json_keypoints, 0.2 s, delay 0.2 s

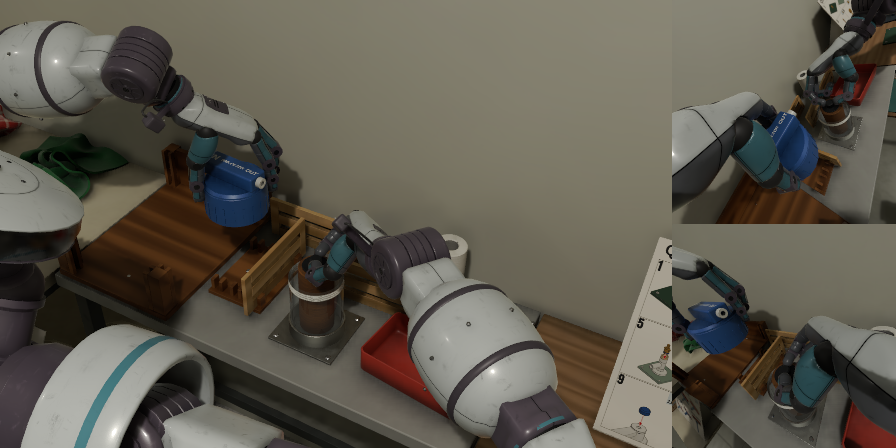R 559 -215 146, -6 70 -71, 100 8 0, 6, tips 24 39 134, 27 75 136, 9 54 93. L 596 -59 230, 0 0 -100, -66 75 0, 93, tips 20 -3 153, 30 -118 156, 5 -115 155. Camera -311 -594 983, 73 29 -62, 37 -93 0
{"right": {"points": [566.3, -299.6, 231.7, 546.6, -216.5, 146.4, 572.1, -214.4, 146.4], "thumb": [23.8, 38.6, 134.0], "index": [26.5, 74.7, 135.7], "middle": [8.6, 54.4, 93.1]}, "left": {"points": [596.0, -58.6, 350.1, 559.1, -16.4, 229.8, 633.7, -101.5, 230.3], "thumb": [19.8, -3.1, 153.4], "index": [30.3, -118.5, 155.6], "middle": [5.5, -115.0, 154.7]}}

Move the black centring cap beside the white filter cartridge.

{"right": {"points": [566.5, -299.5, 238.5, 549.5, -216.3, 153.1, 569.5, -214.6, 153.1], "thumb": [25.2, 44.5, 130.9], "index": [28.0, 68.7, 132.8], "middle": [8.6, 54.5, 86.0]}, "left": {"points": [595.9, -58.6, 350.5, 564.1, -22.0, 230.3, 628.7, -95.8, 230.8], "thumb": [22.7, -41.1, 150.4], "index": [29.9, -101.4, 157.6], "middle": [5.5, -101.5, 154.3]}}
